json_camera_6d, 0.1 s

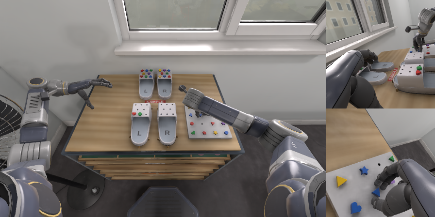R 206 30 712, 1 61 80, 85 -43 32, 21, tips 15 29 124, 24 65 126, 6 65 125, -10 40 66, -22 39 59. L -298 -55 634, 65 53 55, -67 73 10, 96, tips 15 23 117, 21 -116 118, 4 -117 119, -12 -117 115, -28 -114 95. Base. Head 0 52. Camera 623, 0 -61 -79
{"right": {"position": [0.206, 0.030, 0.712], "rotation": [-0.530, -0.672, 0.517, 0.848, -0.426, 0.316], "gripper": 0.021, "thumb": [0.015, 0.029, 0.124], "index": [0.024, 0.065, 0.126], "middle": [0.006, 0.065, 0.125], "ring": [-0.010, 0.040, 0.066], "little": [-0.022, 0.039, 0.059]}, "left": {"position": [-0.298, -0.055, 0.634], "rotation": [0.353, 0.433, -0.829, -0.675, 0.732, 0.095], "gripper": 0.096, "thumb": [0.015, 0.023, 0.117], "index": [0.021, -0.116, 0.118], "middle": [0.004, -0.117, 0.119], "ring": [-0.012, -0.117, 0.115], "little": [-0.028, -0.114, 0.095]}, "base": [0.000, 0.000, 0.000], "head": [-0.003, 0.906]}

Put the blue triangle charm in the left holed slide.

{"right": {"position": [0.206, 0.031, 0.713], "rotation": [-0.531, -0.671, 0.518, 0.848, -0.426, 0.316], "gripper": 0.016, "thumb": [0.015, 0.033, 0.124], "index": [0.024, 0.059, 0.126], "middle": [0.006, 0.060, 0.125], "ring": [-0.010, 0.040, 0.066], "little": [-0.022, 0.039, 0.059]}, "left": {"position": [-0.298, -0.056, 0.635], "rotation": [0.353, 0.433, -0.830, -0.675, 0.732, 0.095], "gripper": 0.096, "thumb": [0.015, 0.023, 0.117], "index": [0.021, -0.117, 0.117], "middle": [0.004, -0.117, 0.119], "ring": [-0.012, -0.117, 0.115], "little": [-0.028, -0.114, 0.095]}, "base": [0.000, 0.000, 0.000], "head": [-0.003, 0.907]}
